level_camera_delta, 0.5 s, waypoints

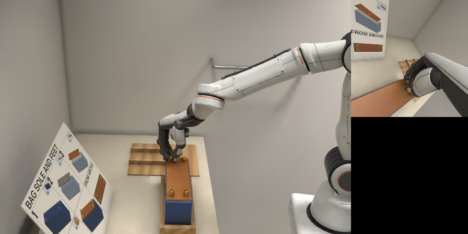R 15 723 1156, -1 100 0, -66 -1 75, 7, tips 21 53 176, 34 82 178, 9 81 177, -14 57 91, -30 56 83. Base. Camera 862, 2 45 89, 100 -4 0

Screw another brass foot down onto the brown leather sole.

R497502500500602501493t503524491i497485495m499488495r500501492l500502493 B500500500
